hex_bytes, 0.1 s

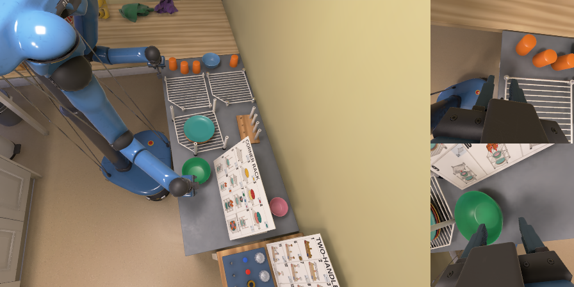R -28 1097 305, 24 92 30, 7 29 -95, 64. L -264 1032 1004, -5 87 50, 99 0 10, 32. Base. Camera 1997, 6 90 44, 100 -7 0

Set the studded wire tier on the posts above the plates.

80080080080080080051B7D684980F7C17E189049A800800800
